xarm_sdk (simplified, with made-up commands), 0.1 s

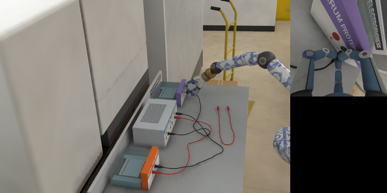R 754 -289 44, 70 1 -71, 37 -87 34, 7, tips 0 -14 132, 7 3 128, -12 6 132. Base. Camera 362 1726 1109, 28 -84 -47, -96 -28 -7
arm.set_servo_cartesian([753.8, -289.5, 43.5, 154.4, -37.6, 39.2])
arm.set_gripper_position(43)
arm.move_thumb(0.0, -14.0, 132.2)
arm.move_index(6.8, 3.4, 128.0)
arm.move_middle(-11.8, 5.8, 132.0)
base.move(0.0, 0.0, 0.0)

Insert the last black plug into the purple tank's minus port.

arm.set_servo_cartesian([757.3, -289.4, 44.5, 153.2, -38.9, 40.0])
arm.set_gripper_position(0)
arm.move_thumb(-1.0, 0.0, 122.0)
arm.move_index(2.2, 1.0, 126.5)
arm.move_middle(5.4, -7.0, 114.9)
base.move(0.3, 0.0, 0.0)
